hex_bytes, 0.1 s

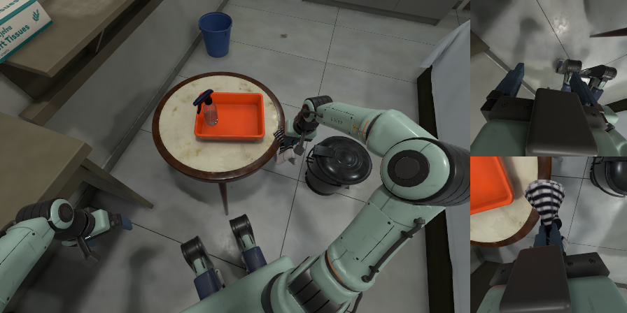R 200 655 394, -10 99 13, 99 11 -8, 10. L -358 626 75, 0 100 0, 91 0 42, 94. Camera 1270, 0 89 46, 100 0 0

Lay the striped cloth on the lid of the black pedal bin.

8659188327C2849869F16800800800800800800000
